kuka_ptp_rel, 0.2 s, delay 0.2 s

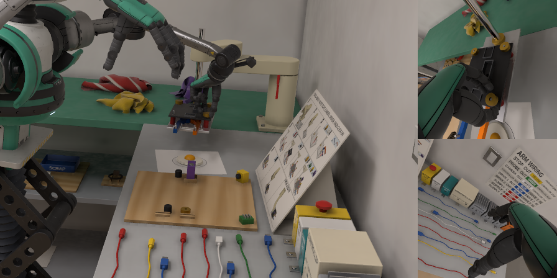R joints 12 99 36 94 98 -95 9, 393 -472 456, 0 0 -100, 100 0 0, 96, tips 15 -12 123, 21 106 124, 4 106 125, -13 107 122, -28 104 102. L joints 107 56 -112 84 -99 112 -28, 467 426 137, 0 0 -100, 60 -80 0, 32, tips 15 -23 124, 23 -70 125, 6 -71 125, -10 -40 66, -21 -39 59. Torso joints 291. Base. Camera 566 -1638 713, -4 95 -31, 99 7 8

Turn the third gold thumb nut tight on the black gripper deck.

R: PTP_REL {A1 0.10, A2 -0.10, A3 0.03, A4 0.05, A5 -0.06, A6 -0.11, A7 0.00}
L: PTP_REL {A1 -0.07, A2 0.02, A3 -0.03, A4 -0.07, A5 -0.07, A6 -0.12, A7 -0.06}
L: GRIP(22.3)
L: SET_thumb({thumb_x 0.0, thumb_y -2.0, thumb_z 0.0})
L: SET_index({index_x 0.0, index_y 2.0, index_z 0.0})
L: SET_middle({middle_x 0.0, middle_y 2.0, middle_z 0.0})
